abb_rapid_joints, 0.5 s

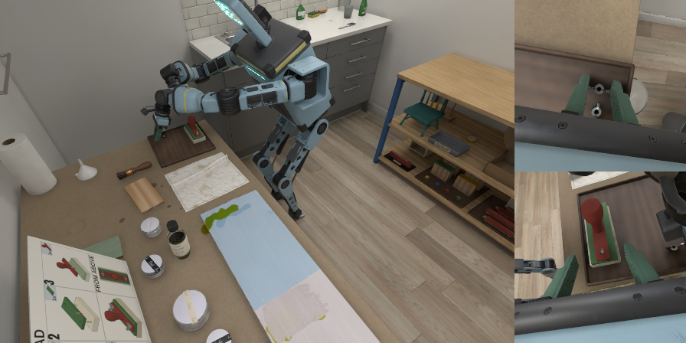R joints 80 40 -39 105 -83 78 -37, 512 -112 100, 3 77 -64, 100 -4 0, 66. L joints 114 -14 -89 39 -115 71 51, 684 -92 24, 44 -4 -90, -9 -100 0, 31. Torso joints 381. Base. Camera 833 1173 845, -35 -65 -68, -86 51 -4
T_ROB_R: MoveAbsJ [80.1,40.2,-39.2,105.2,-83.2,77.8,-37.3], vmax, fine, tool0;
T_ROB_R: g_MoveTo 65.8;
T_ROB_L: MoveAbsJ [114.0,-14.0,-88.7,38.8,-115.3,70.8,51.5], vmax, fine, tool0;
T_ROB_L: g_MoveTo 30.6;
Set_torso [381.1];
Set_base [0.0,0.0,0.0];

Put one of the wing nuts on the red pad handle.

T_ROB_R: MoveAbsJ [80.1,40.1,-39.2,105.3,-83.3,77.8,-37.2], vmax, fine, tool0;
T_ROB_L: MoveAbsJ [118.2,-9.7,-86.8,47.1,-113.3,75.3,52.1], vmax, fine, tool0;
T_ROB_L: g_MoveTo 20.6;
Set_base [0.1,-0.1,0.0];
